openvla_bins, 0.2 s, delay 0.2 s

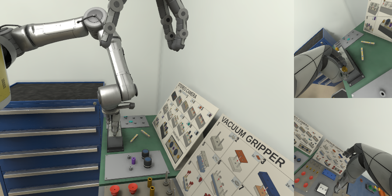R -11 -101 324, -4 94 32, 98 -2 19, 104, tips 9 -10 133, 25 112 135, 7 113 135, -11 113 131. L -147 149 845, -4 94 33, 15 33 -93, 22, tips 15 -31 134, 26 -69 135, 6 -69 135, -11 -45 68. Base. Camera 509, 4 -95 -32

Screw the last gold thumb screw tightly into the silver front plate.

128 128 128 128 128 128 255 128 128 128 128 128 128 128 128 128 128 128 128 128 127 128 131 51 101 56 128 128 128 128 128 128 128 128 128 128 128 128 128 128 128
